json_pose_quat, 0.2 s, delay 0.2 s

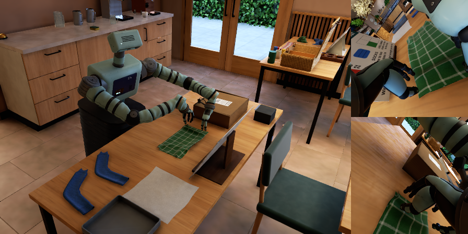R 482 207 48, 0 0 -100, 7 100 0, 26, tips 10 19 104, 21 57 109, 2 58 107. L 604 222 47, 0 0 -100, -40 92 0, 27, tips 9 -18 103, 21 -59 108, 1 -57 106. Base. Camera 1395 -1038 968, -55 67 -50, 77 64 2
{"right": {"position": [0.482, 0.207, 0.048], "rotation": [0.000, 0.037, 0.999, 0.001], "gripper": 0.026, "thumb": [0.010, 0.019, 0.104], "index": [0.021, 0.057, 0.109], "middle": [0.002, 0.058, 0.107]}, "left": {"position": [0.604, 0.222, 0.047], "rotation": [0.000, 0.204, -0.979, 0.000], "gripper": 0.027, "thumb": [0.009, -0.018, 0.103], "index": [0.021, -0.059, 0.108], "middle": [0.001, -0.057, 0.106]}, "base": [0.000, 0.000, 0.000]}

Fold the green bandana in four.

{"right": {"position": [0.483, 0.217, 0.042], "rotation": [-0.001, 0.037, 0.999, 0.006], "gripper": 0.036, "thumb": [0.011, 0.015, 0.104], "index": [0.018, 0.064, 0.106], "middle": [0.003, 0.064, 0.106]}, "left": {"position": [0.601, 0.230, 0.040], "rotation": [0.000, 0.208, -0.978, -0.005], "gripper": 0.037, "thumb": [0.012, -0.015, 0.104], "index": [0.019, -0.064, 0.106], "middle": [0.003, -0.063, 0.106]}}
